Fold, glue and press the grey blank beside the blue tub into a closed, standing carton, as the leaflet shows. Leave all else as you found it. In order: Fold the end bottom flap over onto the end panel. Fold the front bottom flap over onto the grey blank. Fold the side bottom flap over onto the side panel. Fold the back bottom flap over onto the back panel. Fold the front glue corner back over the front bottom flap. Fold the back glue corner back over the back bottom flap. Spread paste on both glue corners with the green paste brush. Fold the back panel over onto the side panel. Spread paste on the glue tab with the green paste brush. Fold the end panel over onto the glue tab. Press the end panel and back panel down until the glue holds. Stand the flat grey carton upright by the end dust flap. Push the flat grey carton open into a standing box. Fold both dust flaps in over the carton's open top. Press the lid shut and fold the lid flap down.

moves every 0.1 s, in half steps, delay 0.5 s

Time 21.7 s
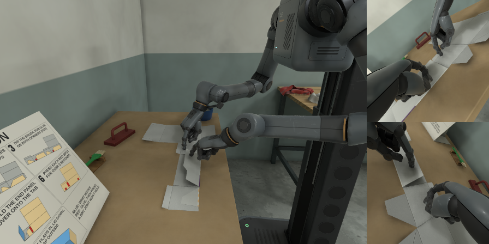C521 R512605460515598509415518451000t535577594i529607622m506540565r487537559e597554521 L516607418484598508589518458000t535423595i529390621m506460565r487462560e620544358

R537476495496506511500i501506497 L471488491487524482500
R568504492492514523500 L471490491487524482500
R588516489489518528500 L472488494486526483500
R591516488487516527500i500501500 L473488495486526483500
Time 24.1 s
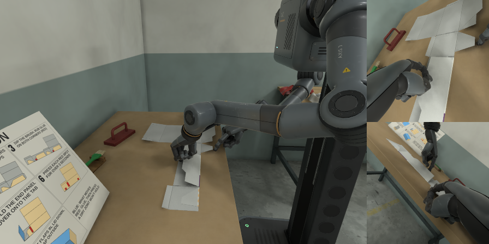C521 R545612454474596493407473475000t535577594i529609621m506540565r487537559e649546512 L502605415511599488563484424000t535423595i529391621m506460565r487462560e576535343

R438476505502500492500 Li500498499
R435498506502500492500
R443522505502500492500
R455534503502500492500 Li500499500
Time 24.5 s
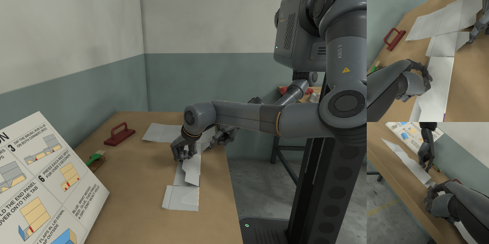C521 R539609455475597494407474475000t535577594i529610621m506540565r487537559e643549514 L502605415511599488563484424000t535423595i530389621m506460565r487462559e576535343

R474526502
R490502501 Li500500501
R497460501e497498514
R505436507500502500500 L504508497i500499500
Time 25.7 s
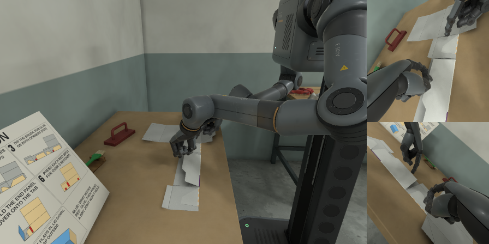C521 R531601465481598496404481482000t535577594i530610621m506540565r487537559e641548520 L502596416513598485563480424000t535423595i530390621m506460565r487462559e573534342

R548550546502510505500e547468439 L509530562
R528576524501508503500 L505552541
R511558508 L501550519
L498532504
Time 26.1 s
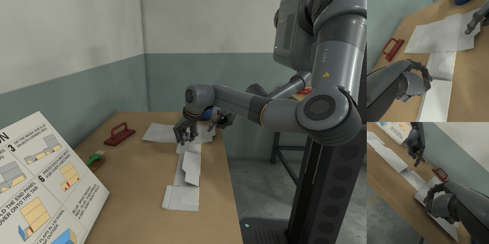C521 R547601480477597498403477493000t535577594i530610621m506540565r487537559e662534519 L504595435514598485562479425000t535423595i530390621m506460565r487462559e568541354

R500504500498500499500i500501499 L501518498
R502502501
Li500499500
Ri500499500
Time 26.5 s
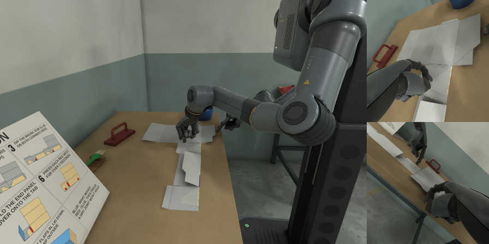C521 R556610489473596500404473500000t535577594i530610621m506540565r487537559e668531508 L506601446514598484562479425000t535423595i529390621m506460565r487462559e566545361

hold
Ri500498501
R492498502
R477494504
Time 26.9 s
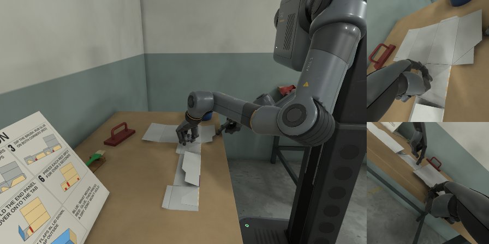C521 R556612489474596500404474501000t535577594i530611620m506540565r487537559e668531505 L506604447513598486563481425000t535423595i529390620m506460565r487462559e567546362

R469490503
R469488503
R470484504i500501500 Li500498499
R470482502
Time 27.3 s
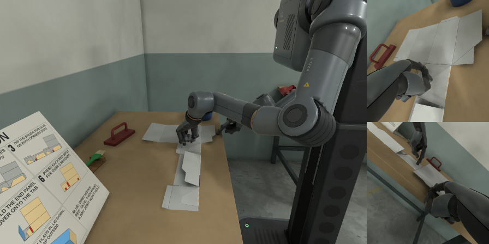C521 R556613489474597500403474501000t535577594i530611620m506540565r487537559e668531505 L506604447512598486563482424000t535423595i529391621m506460565r487462559e567546362

R466474504501500498500
R460464503500500496500
R454464505501500494500
R450474504501500494500
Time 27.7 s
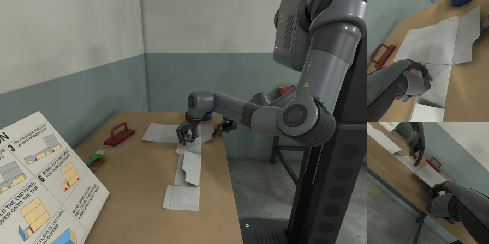C521 R551611489474597500403474500000t535577594i529609621m506540565r487537559e664534512 L506604447512598486563482424000t535423595i529391621m506460565r487462559e567546362

R445488504501500494500
R444500506498500495500e440528526
R447514505498500495500e440526522
R451526505501500494500e445524509 Li500499500
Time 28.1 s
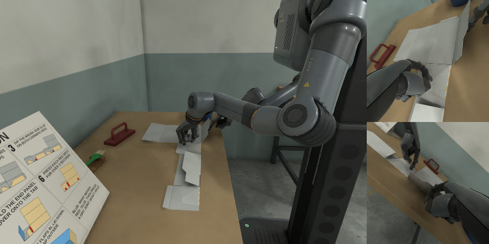C521 R543604490476597500403476500000t535577594i529610621m506540565r487537559e656539523 L506604447512598486563481424000t535423595i530390620m506460565r487462559e567546362

R466524504500500496500
hold
R497486501 L501494498
R500458500 L501468498
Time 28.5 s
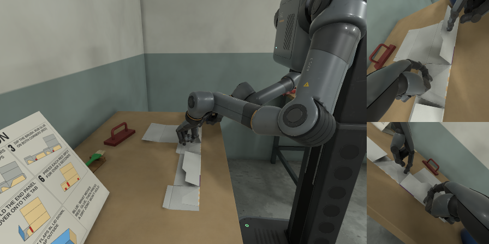C521 R532602491480598500402480500000t535577594i529610621m506540565r487537559e643544529 L506604447512598486563482424000t535423595i530390620m506460565r487462559e567546362

R500458500 L499446502
R500478500 L500440500i500501500
L501454498
L499480497
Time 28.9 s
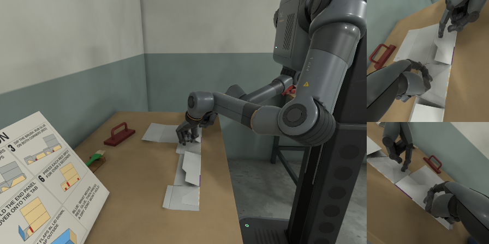C521 R526606492483598500402483500000t535577594i529610621m506540565r487537559e638546529 L506604447513598486563481424000t535423595i530390621m506460565r487462559e567546362

L498496499
hold
hold
R496498475502492496500 L503504470505500503500
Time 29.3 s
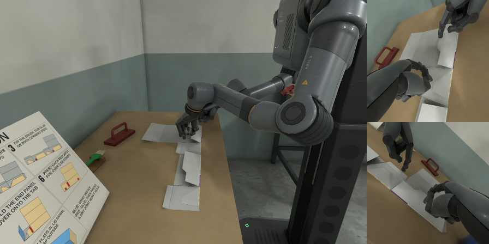C521 R526599492482598500402482500000t535577594i529610621m506540565r487537559e639546531 L506595447513598485563480425000t535423595i530389620m506460565r487462559e565544361

R486494438506480489500 L504510425513502509500
R478492411508474486500 L507516395519504515500
R476492402507472483500 L505518387521504516500
R476490402507470483500 L505518387521502516500
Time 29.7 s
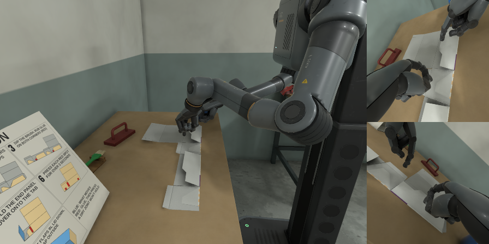C521 R526599492482598500402482500000t535577594i529610621m506540565r487537559e639546531 L506593447514598485563480425000t535423595i530390620m506460565r487462559e565544360

R474490406506470485500e403520477 L503518390519502515500
R473492408504472484500e401516469 L504518393520504513500
R471492407507472483500 L504518393520504513500
R478492420505476487500 L501516407517502511500
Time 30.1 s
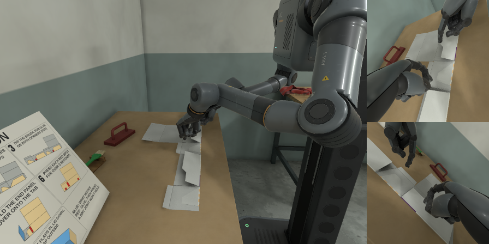C521 R523598478490599502402490485000t535577594i529610621m506540565r487537559e625551529 L506595431506600494562492422000t535423595i530390620m506460565r487462559e579536343

R485494448502484492500 L500510438511500508500
R491498470500490496500 L500506466506500506500
R494498478500492496500 L503504474504500505500e468450487
R493498476500494496500 L500506470505500503500e463448489
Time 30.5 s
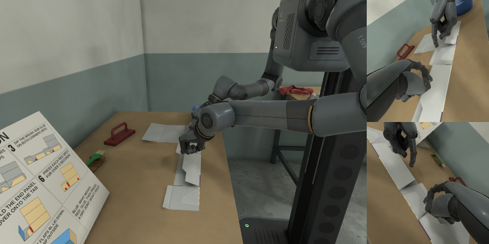C521 R518597458501600506407503464000t535577594i529610621m506540565r487537559e604555522 L507599408495599510560511421000t535423595i530390620m506460565r487462559e588519329

R489498474502494496500 L499508465504500502500e473456492
R491498470502492496500 L500508466504500502500e499488497
R491496466503490495500e465494485 L501506464507502504500e534520500
R486494447502484492500e429482484 L502508451511504508500
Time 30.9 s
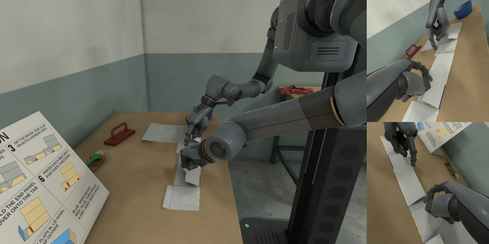C521 R515596447506599509412510454000t535577594i530610621m506540565r487537559e595555517 L506601396489598517558521421000t535423595i530390620m506460565r487462559e584506324

R478494428503478490500e401466480 L500510429514504512500
R470494413505476487500e397458455 L500538429513502509500
R469496403506474485500e412458427 L498572453510500508500
R472520414505476487500 L499568481505500503500
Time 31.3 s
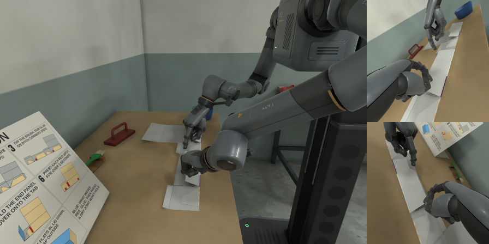C521 R513595442509599511414513450000t535577594i529610621m506540565r487537559e591554514 L506602389486597520557524422000t535423595i530390620m506460565r487462559e581502323

R480552441502482492500 L501532498
R490556472500492496500e478480470 L500502512
R498540492498498499500e484486496 L505500521
R499522502e494496506 L504496525i500501501
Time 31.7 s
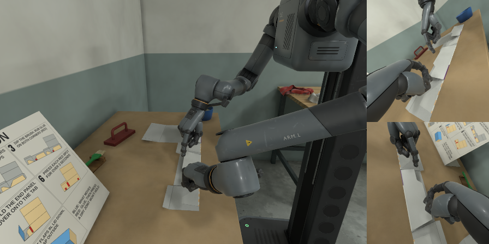C521 R508594425515597517426522437000t535577594i529610621m506540565r487537559e568546504 L506608375480593530554536424000t535423595i530390620m506460565r487462559e596521329

L506492522
Ri500501499 L507488517500502500500i500501501
L507482513
L510480510
